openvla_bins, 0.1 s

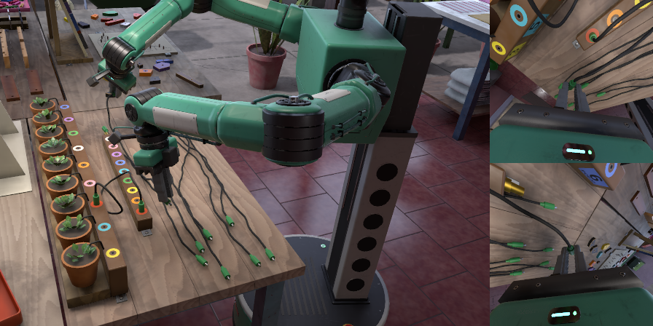R -411 -227 1553, -28 39 88, -78 -62 2, 12. L -181 72 1115, 13 92 38, 38 -40 83, 13. Camera 803, 8 -84 -54

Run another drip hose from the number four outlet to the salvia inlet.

125 124 117 118 120 135 1 125 118 129 131 119 137 1
